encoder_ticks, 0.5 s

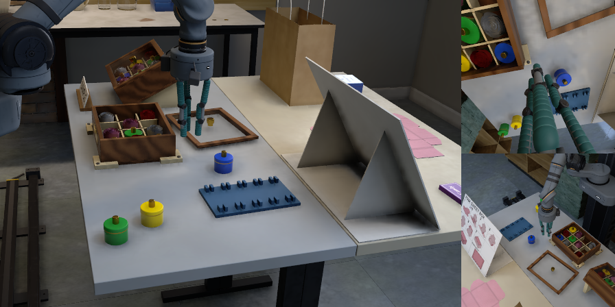R joints 45 -70 44 94 -12 50 -112, 539 65 891, -1 1 -100, 84 55 0, 27. Torso joints 774. Base. Camera 231 -1197 1435, 28 86 -42, 96 -29 5
2554,1255,2548,3113,1908,2613,778,27,774,0,0,2048

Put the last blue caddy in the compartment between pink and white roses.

2514,1418,2632,2973,1883,2675,642,27,774,0,0,2048
